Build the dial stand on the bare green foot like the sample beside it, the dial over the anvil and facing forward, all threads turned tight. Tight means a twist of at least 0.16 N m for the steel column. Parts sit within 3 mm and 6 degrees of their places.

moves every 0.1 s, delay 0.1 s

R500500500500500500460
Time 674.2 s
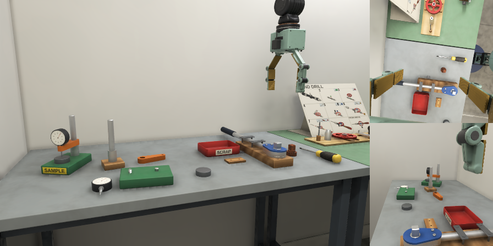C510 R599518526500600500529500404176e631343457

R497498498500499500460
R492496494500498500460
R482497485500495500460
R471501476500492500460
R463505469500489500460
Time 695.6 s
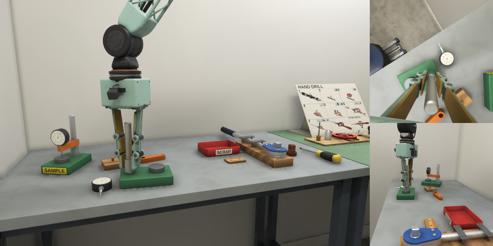C510 R454562439500600500408500538029e534395416

R500499500500540500500
R500499500500540500500
R500499500500540500500
R500499500500540500500
R500499500500540500500
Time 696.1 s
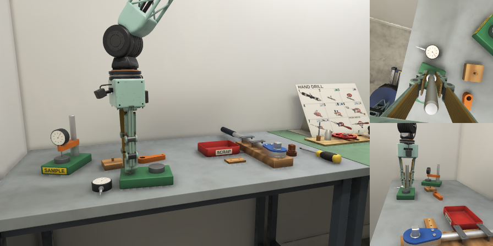C510 R454563439500600500459500591029e534395416

R500499500500537500500
R500499500500523500500
hold
R500499500500501500500
hold
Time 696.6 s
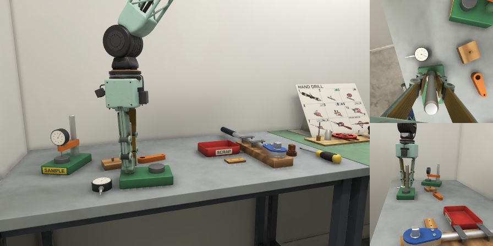C510 R453563439500600500509500600029e534395416

R500500500500500500510
R500500500500500500509
hold
hold
hold
hold
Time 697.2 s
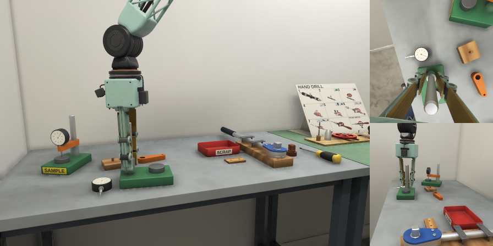C510 R453563439500600500509500600038e534395416

R501500500500497500500
R501500500500483500500
R500500500500468500500
R500500500500461500500
R500500500500460500500
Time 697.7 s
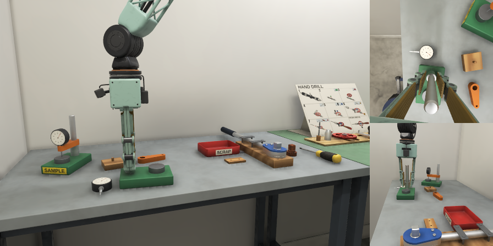C510 R454563439500600500477500597038e534395416

R500500500500460500500
R500500500500460500500
R500500500500460500500
R500500500500460500500
R500500500500460500500
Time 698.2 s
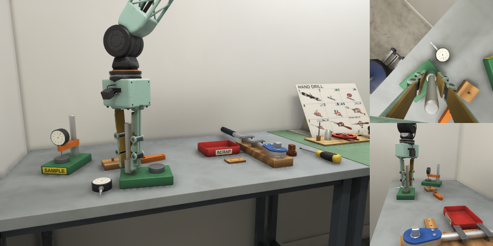C510 R454563439500600500421500561038e534395416

R500500500500460500500
R500500500500460500500
R500500500500460500500
R500500500500460500500
R500500500500461500500
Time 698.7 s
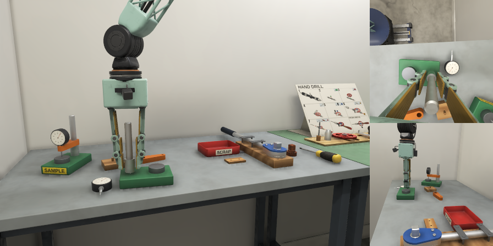C510 R454563439500600500402500482038e534395416

R500500500500460499500
R500500500500460499500
R500500500500460500500
R500500500500460500500
R500500500500460500500
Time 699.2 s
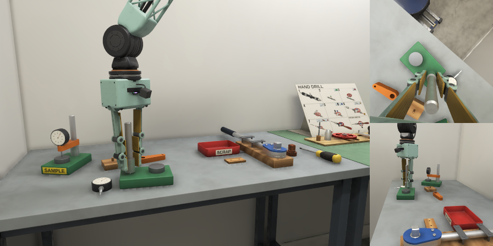C510 R454563439500600500441500419038e534395416

R500501500500461500500
R500500500500461500500
R500500500500460500500
R500500500500460500500
R500500500500460500500
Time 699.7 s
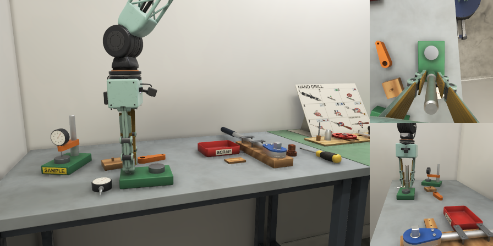C510 R454563439500600500512500401038e534395416

R500500500500460500500
R500500500500460500500
R500500500500460500500
R500500500500460500500
R500500500500460500500
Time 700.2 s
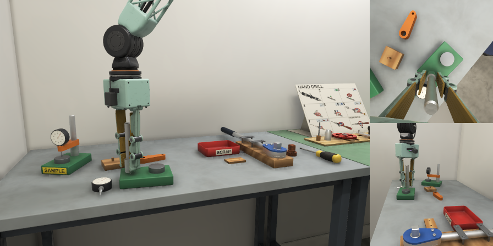C510 R454563439500600500577500436038e534395416

R500500500500460500500
R500500500500460500500
R500500500500460500500
R500500500500461500500
R500500500500461500500
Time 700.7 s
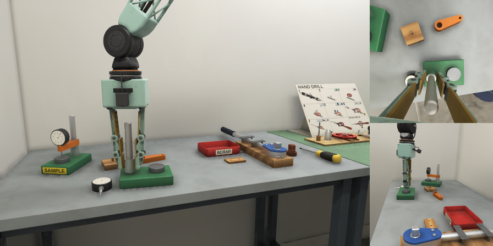C510 R454563439500600500600500506038e534395416

R500500500500460500500
R500500500500460500500
R500500500500460500500
R500500500500460500500
R500500500500463500500
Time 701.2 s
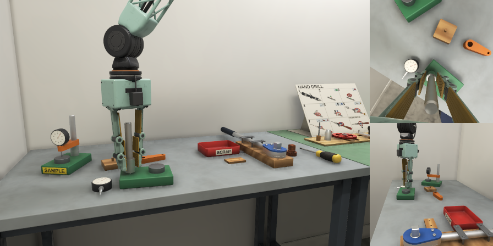C510 R454563439500600500568500573038e534395416

R500500500500477500500
hold
hold
hold
R500500500500500500484
hold
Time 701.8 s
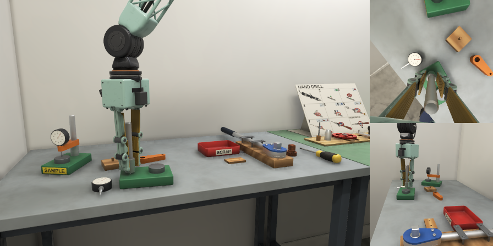C510 R454563439500600500546500589038e534395416

hold
hold
hold
hold
R500500500500509500490
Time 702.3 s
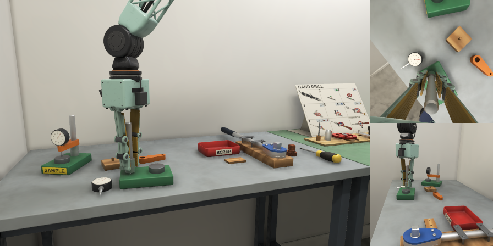C510 R454563439500600500545500589029e534395416

R500500500500525500500
R500500500500537500500
R500500500500540500500
R500500500500540500500
R500500500500540500500
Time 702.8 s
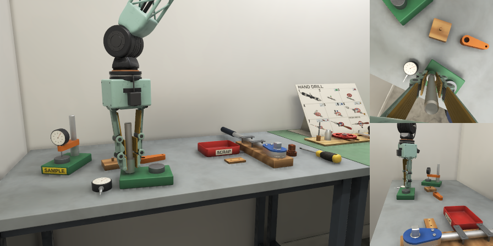C510 R454563439500600500585500552029e534395416

R500499500500540500500
R500499500500540500500
R500499500500540500500
R500499500500540500500
R500499500500540500500
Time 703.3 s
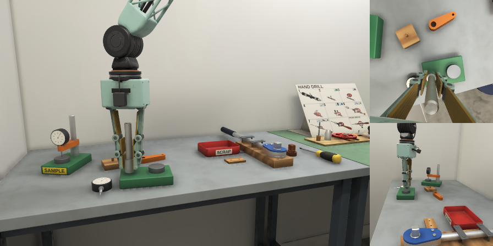C510 R454563439500600500598500479029e534395416

R500499500500540500500
R500499500500540500500
R500499500500540500500
R500499500500540500500
R500499500500540500500
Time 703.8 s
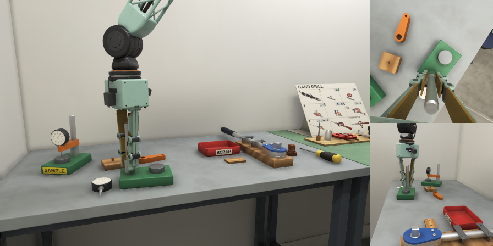C510 R454563439500600500557500418029e534395416

R500499500500540500500
R500499500500540500500
R500499500500540500500
R500499500500540500500
R500499500500540500500
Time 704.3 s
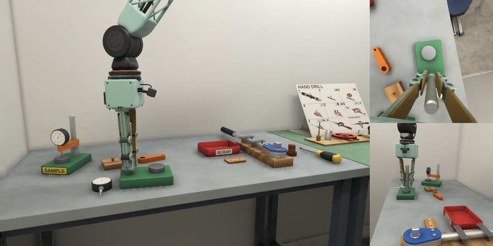C510 R454563439500600500485500401029e534395416

R500499500500540500500
R500499500500540500500
R500499500500540500500
R500499500500540500500
R500499500500540500500
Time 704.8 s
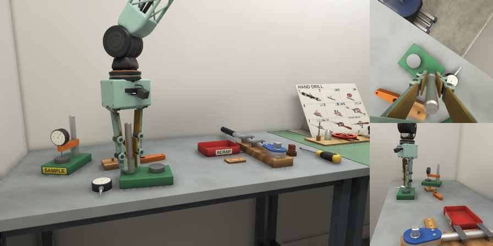C510 R454563439500600500426500433029e534395416

R500499500500540500500
R500499500500540500500
R500499500500540500500
R500499500500540500500
R500499500500540500500
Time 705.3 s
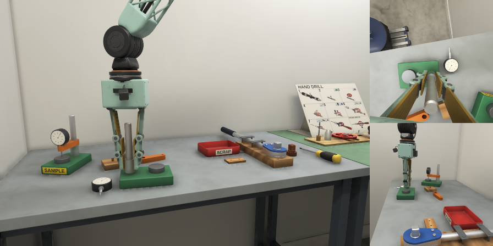C510 R454563439500600500400500502029e534395416

R500499500500540500500
R500499500500540500500
R500499500500540500500
R500498500500540500500
R500498500500540499500
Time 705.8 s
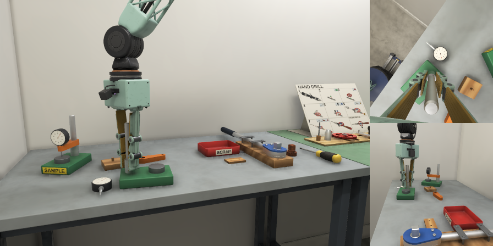C510 R454563439500600500429500570029e534395416

R500498500500539499500
R500498500500540500500
R500498500500540501500
R500498500500531500500
R500498500500515500500
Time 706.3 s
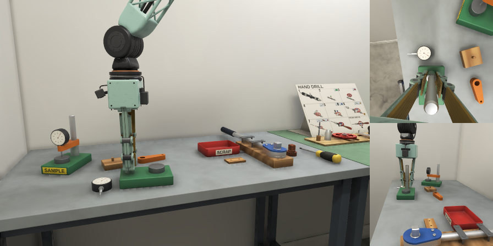C510 R454563439500600500502500600029e534395416

hold
hold
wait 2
R500498500500500500510
R500498500500500500509
hold
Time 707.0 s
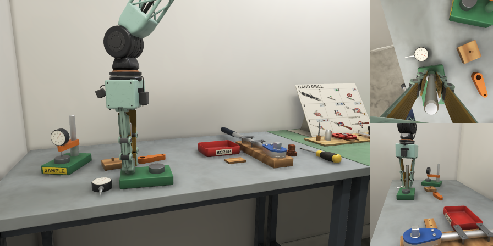C510 R454563439500600500509500600029e534395416

hold
hold
hold
R501501500500491500500
R500500500500475500500
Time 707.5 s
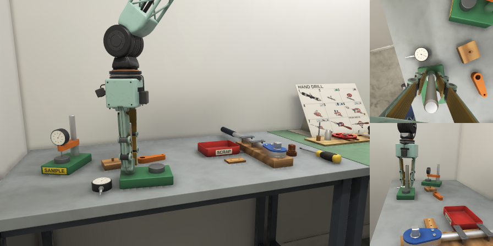C510 R454563439500600500509500600038e534395416

R500500500500464500500
R500500500500460500500
R500500500500460500500
R500500500500460500500
R500500500500460500500
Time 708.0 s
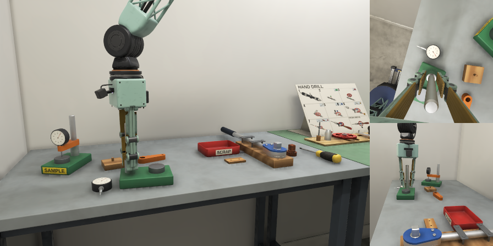C510 R454563439500600500449500586038e534395416

R500500500500460500500
R500500500500460500500
R500500500500460500500
R500500500500460500500
R500500500500460500500
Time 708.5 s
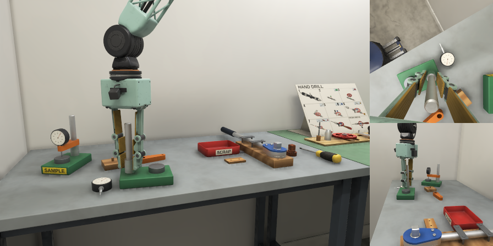C510 R454563439500600500404500528038e534395416

R500500500500460500500
R500500500500460500500
R500500500500460500500
R500500500500460500500
R500500500500461500500
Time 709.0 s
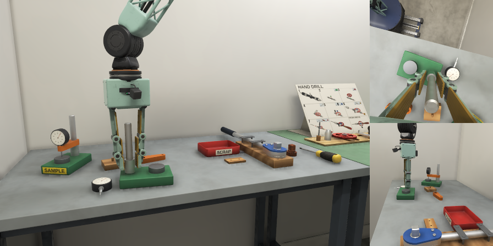C510 R454563439500600500408500461038e534395416

R500500500500460500500
R500500500500460500500
R500500500500460500500
R500500500500461500500
R500500500500461500500
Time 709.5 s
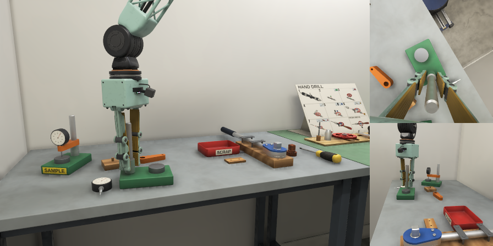C510 R454563439500600500467500405038e534395416

R500500500500460500500
R500500500500460500500
R500500500500460500500
R500500500500460500500
R500500500500460500500
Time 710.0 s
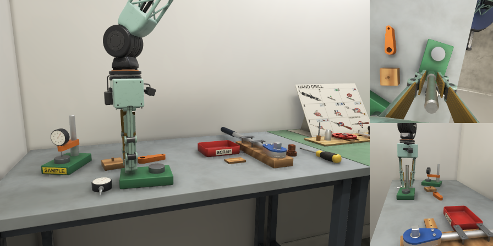C510 R454563439500600500541500409038e534395416

R500500500500460500500
R500500500500460500500
R500500500500460500500
R500500500500461500500
R500500500500461500500
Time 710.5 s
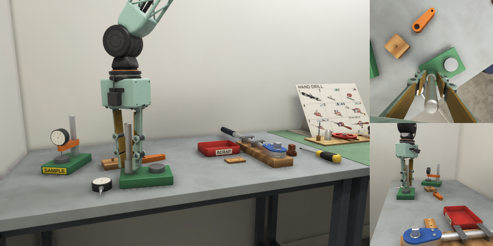C510 R454563439500600500592500462038e534395416

R500500500500460500500
R500500500500460500500
R500500500500460500500
R500500500499460500500
R500500500499460500500
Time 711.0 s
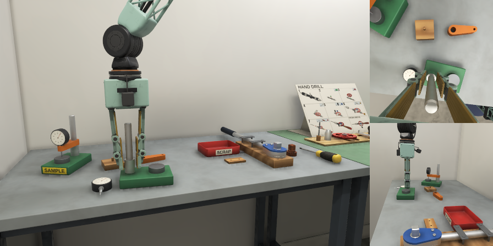C510 R454563439500600500594500535038e534395416

R500500500500460500500
R500500500500460500500
R500500500500469500500
R500500500500485500500
hold
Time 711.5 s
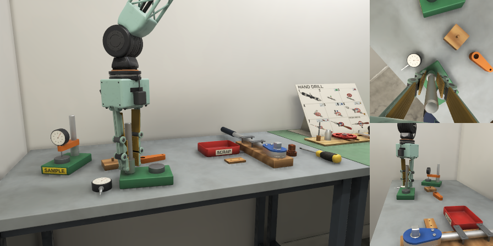C510 R454563439500600500548500588038e534395416

R500500500
hold
R500500500500501500484
hold
hold
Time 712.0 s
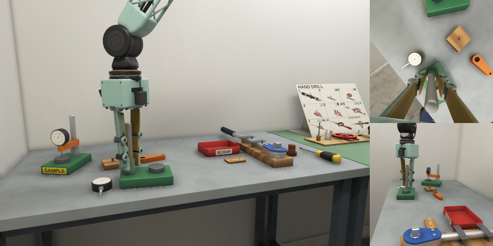C510 R454563439500600500546500589032e534395416

hold
hold
hold
R500500500500509500490
R500500500500525500500
R500500500500536500500
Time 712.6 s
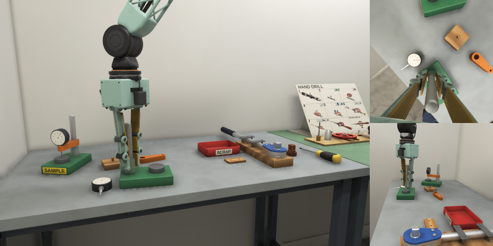C510 R454563439500600500555500584029e534395416

R500500500500540500500
R500500500500540500500
R500500500500540500500
R500500501500540500500
R500500501500540500500
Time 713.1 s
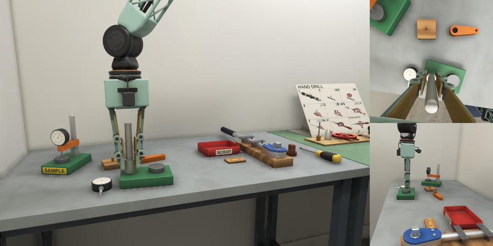C510 R454563439500600500597500524029e534395416

R500500500500540500500
R500500500500540500500
R500500500500540500500
R501500501501540500500
R501500501501540500500
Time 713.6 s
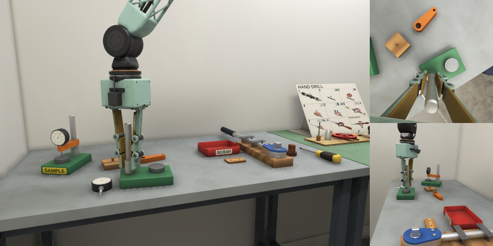C510 R454563439500600500587500451029e534395416

R501500500500540500500
R501500500500540500500
R501500500500540500500
R501500500500540500500
R501500500500540500500
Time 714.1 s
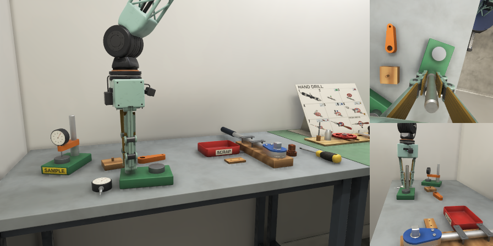C510 R453563439500600500530500404029e534395416

R501500500500540499500
R501500500500540499500
R501500500500540500500
R501500500500540500500
R501499500500540499500
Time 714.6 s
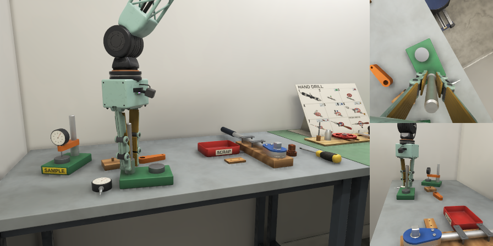C510 R453563439500600500463500407029e534395416

R501499500500540499500
R501499500500540500500
R501499500500540500500
R501499500500540500500
R501499499500540500500
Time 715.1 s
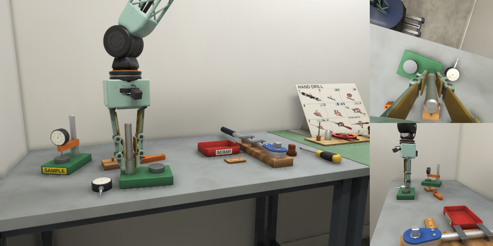C510 R454563439500600500409500458029e534395416

R500499499500540500500
R500499500500540500500
R500499500500540500500
R500499500500540500500
R500499500500540500500
